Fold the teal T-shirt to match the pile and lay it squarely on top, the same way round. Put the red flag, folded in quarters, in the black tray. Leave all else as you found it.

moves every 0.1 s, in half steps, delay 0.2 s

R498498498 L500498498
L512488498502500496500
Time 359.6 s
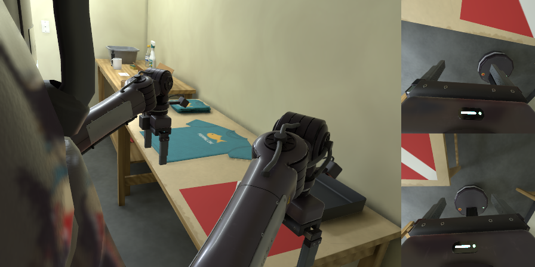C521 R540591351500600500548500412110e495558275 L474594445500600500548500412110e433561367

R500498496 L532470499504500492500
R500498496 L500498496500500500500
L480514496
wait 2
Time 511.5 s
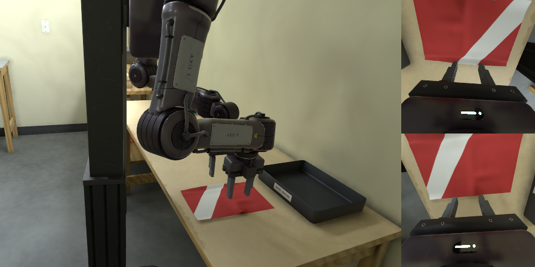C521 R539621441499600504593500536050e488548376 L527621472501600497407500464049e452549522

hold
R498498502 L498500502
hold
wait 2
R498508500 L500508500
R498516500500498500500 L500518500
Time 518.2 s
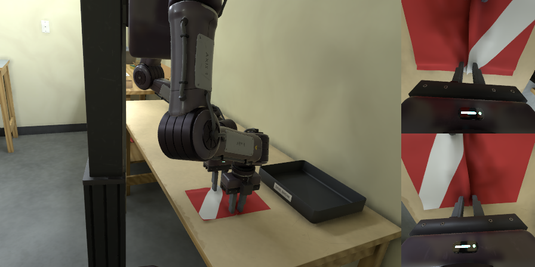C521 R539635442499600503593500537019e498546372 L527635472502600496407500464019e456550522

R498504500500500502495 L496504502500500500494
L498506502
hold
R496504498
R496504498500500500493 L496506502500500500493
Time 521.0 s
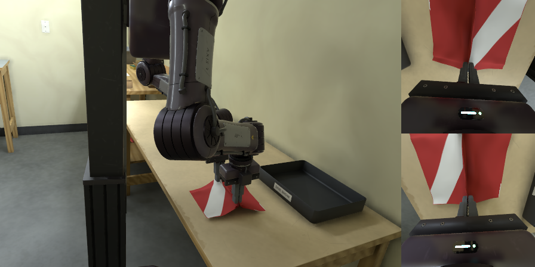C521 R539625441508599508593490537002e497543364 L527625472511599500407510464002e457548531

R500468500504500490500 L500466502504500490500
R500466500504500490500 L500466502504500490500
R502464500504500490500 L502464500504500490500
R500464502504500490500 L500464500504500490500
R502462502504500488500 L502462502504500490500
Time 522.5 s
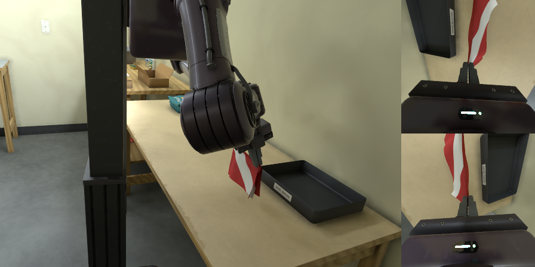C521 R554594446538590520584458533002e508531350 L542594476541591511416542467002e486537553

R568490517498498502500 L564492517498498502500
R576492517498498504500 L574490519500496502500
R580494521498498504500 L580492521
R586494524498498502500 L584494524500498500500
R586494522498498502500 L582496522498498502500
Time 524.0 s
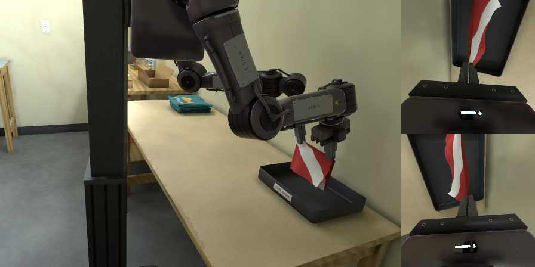C521 R616593462529594517586466538002e534542398 L602593492533594510414534462002e499547517

R540506513498500502500 L542506515498500502500
R532506511498500502500 L532506513498500502500
R526508510 L524508510
R520512508500500502500 L520512508500500500500
R516514508 L518516510
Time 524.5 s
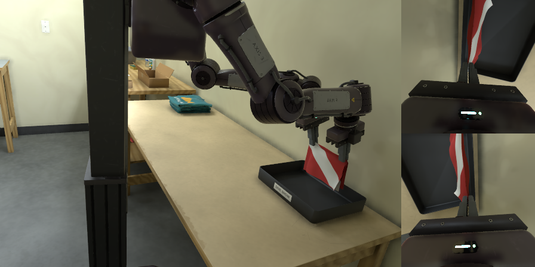C521 R627595466527595517587469539002e543536404 L613595496530595509413531462002e507542514

R514518508 L516520508500500502500
R512522506498500500500 L512522506
R510520504 L510520506
R506520504500500500500 L504520506498500500500
R502518504 L502518504
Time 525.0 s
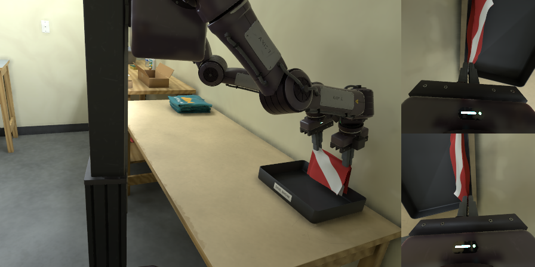C521 R632601468526595516587470539002e548531408 L618601498529595509413530462002e513539513

R500514502 L502516502
R500506500 L500508502
R498500498
hold
hold
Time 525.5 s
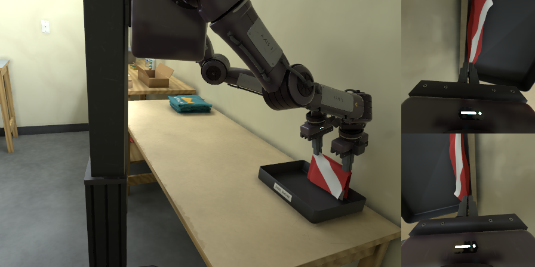C521 R633605469526595516587470539002e550529410 L620605499529595508413530461002e516537512

hold
hold
R496496500
R494496500
hold
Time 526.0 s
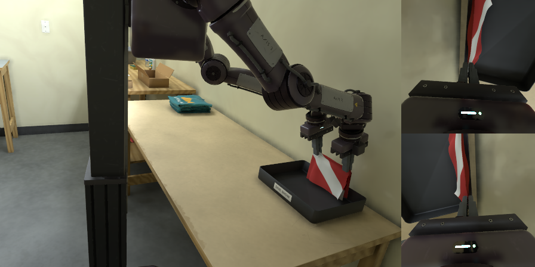C521 R633605468526595516587470539002e549529410 L620605499529595508413530461002e515537512

R496498500
hold
hold
hold
hold
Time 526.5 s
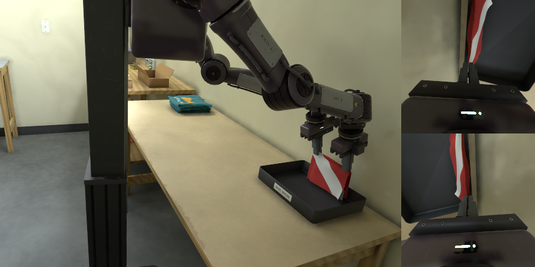C521 R633605469526595516587470539002e549529410 L620605499529595508413530461002e516537512

hold
hold
R498502500 L498502500
R500506500500500498500 L500506500502500498500
R500508502 L500508500502500496500
R498508502500500496500 L500508502502500496500
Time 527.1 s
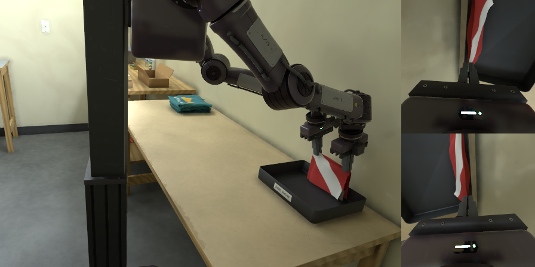C521 R633606469526595516587470539002e550529411 L620606499529595508413530461002e516537512

R494506502502500496500 L496506500502500496500
R492506498502500496500 L494504500502498496500
R490502496 L488504498
R484502494500500498500 L484502494500500498500
R478502492 L478502492e484512496
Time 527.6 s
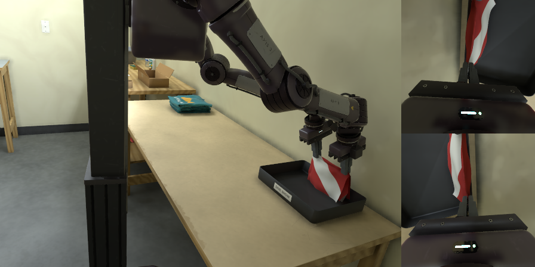C521 R633608469529594517586467538002e549530410 L620608499532594510414533461002e515537513

R474502490502500498500 L476502492500500498500e482512496
R474502490 L474502490
R474502490 L476502492502500498500
R476500490 L476502492
R476500492 L476502492
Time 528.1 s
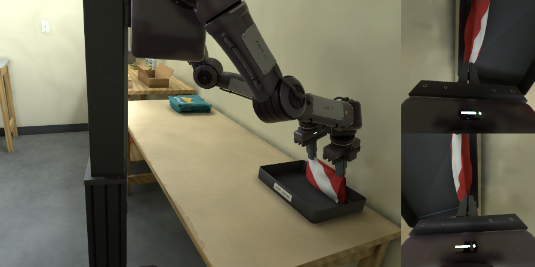C521 R627609466530594518586465538002e544535404 L614609496533594511414535461002e509541513

R476502492 L476502492
R476502490 L476502490
R474502490e482512492 L476502490
R476502492 L476504492
R476508492 L474508492498500502500
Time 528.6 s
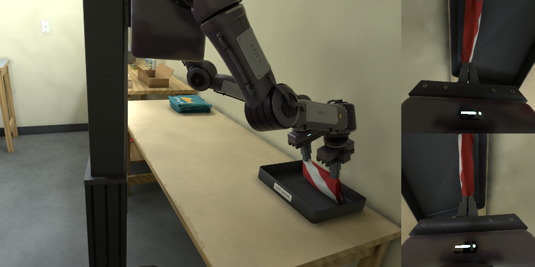C521 R621610464530594518586465538002e539539399 L608610493534593511415535462002e504544514

R476510492498500502500 L476510492
R478512492 L478514492
R478516492 L478516492500500502500
R478518492 L478516494
R480516492500500502500 L480516494
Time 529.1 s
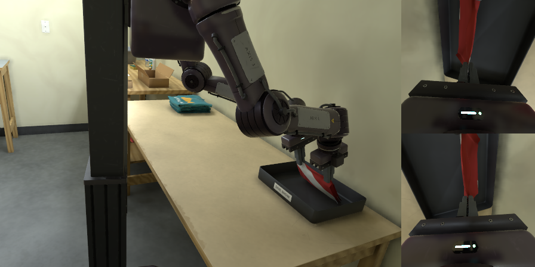C521 R615614461529594517586467538002e534542395 L602614490532594510414534462002e499546515

R480518492498500504500 L482516494498500502500
R482518494 L482518494
R484520494498500502500 L484520494498500502500
R484520494 L484522494500500502500
R484520494500500502500 L484520494500500502500
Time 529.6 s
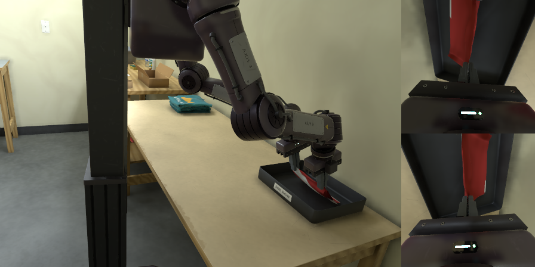C521 R611619459527595516587469539002e532543394 L597619489531595509413532461002e497547514

R486518496500500504500 L484518496498500502500
R486518496498500504500 L486518496498500504500
R488518496 L488520496498500504500
R488518496498500502500 L490518498
R490516496498500504500 L490518498498500502500
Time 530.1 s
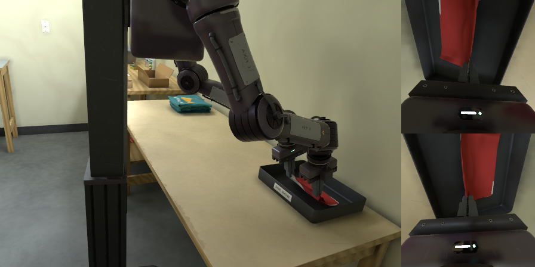C521 R607625457524596515588472539002e531543394 L594625487528596508413529461002e496548513

R490516498 L490516498498500504500
R490514498500500502500 L490514498
R490514498498500504500 L492514498500500502500
R492512498 L492512498500500502500
R496506500 L496506498
